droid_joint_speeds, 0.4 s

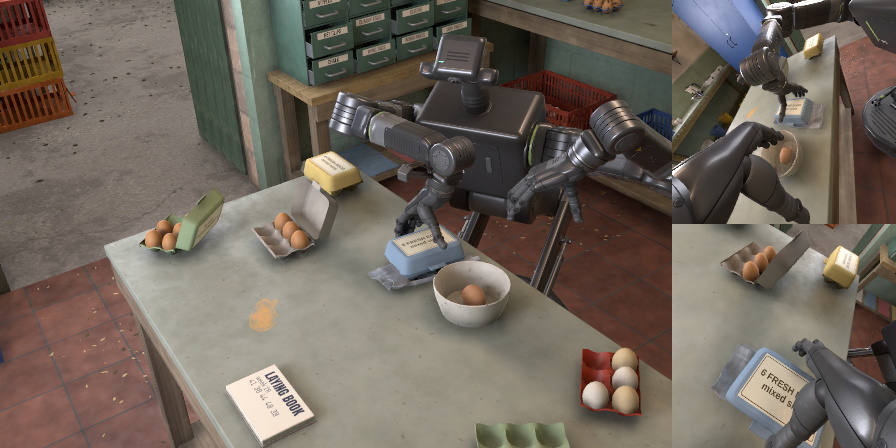R joints 138 -3 -99 73 -68 107 17, 544 46 55, 36 20 -91, -45 -82 -35, 96, tips 15 -36 106, 22 129 107, 4 130 108, -12 131 104, -31 125 84. L joints 135 56 -74 75 126 -102 -43, 529 301 193, 0 0 -100, -17 99 0, 96, tips 15 12 123, 21 -105 125, 4 -106 126, -13 -107 122, -28 -104 102. Torso joints 74. Camera 1728 624 944, -71 -47 -53, -51 85 -8

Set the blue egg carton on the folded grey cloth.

[0.18, -0.04, 0.12, -0.24, 0.08, 0.24, -0.15, 0.00, 0.000, 0.000, 0.000, 0.000, 0.000, 0.000, 0.000, 0.000, 0.000, 0.000, 0.000, 0.000, 0.000, 0.000, 0.000, 0.00, 0.00, 0.00, 0.00, 0.00, 0.00, 0.00, 0.00, 0.000, 0.000, 0.000, 0.000, 0.000, 0.000, 0.000, 0.000, 0.000, 0.000, 0.000, 0.000, 0.000, 0.000, 0.000, 0.000]
